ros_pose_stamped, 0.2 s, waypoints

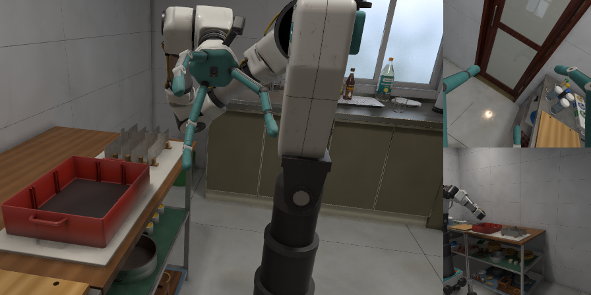R 155 216 398, -19 88 -44, 98 18 -6, 153, tips 0 -83 200, 72 42 200, -72 42 200. Base. Camera 75 670 551, 14 -92 -36, -98 -17 6
pose: {position: {x: 0.1552, y: 0.2157, z: 0.3977}, orientation: {x: -0.555, y: -0.641, z: -0.320, w: 0.422}}
gripper: {position: 0.1534}
thumb: {thumb_x: 0.0000, thumb_y: -0.0829, thumb_z: 0.1997}
index: {index_x: 0.0721, index_y: 0.0416, index_z: 0.1999}
middle: {middle_x: -0.0720, middle_y: 0.0416, middle_z: 0.1999}
base: {forward: 0.0000, left: 0.0000, turn_left: 0.000}

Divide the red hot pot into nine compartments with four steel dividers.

pose: {position: {x: 0.2225, y: 0.1970, z: 0.3883}, orientation: {x: -0.614, y: -0.598, z: -0.348, w: 0.380}}
gripper: {position: 0.1353}
thumb: {thumb_x: 0.0000, thumb_y: -0.0719, thumb_z: 0.1997}
index: {index_x: 0.0631, index_y: 0.0366, index_z: 0.1999}
middle: {middle_x: -0.0630, middle_y: 0.0366, middle_z: 0.1999}
base: {forward: 0.0001, left: -0.0001, turn_left: 0.000}
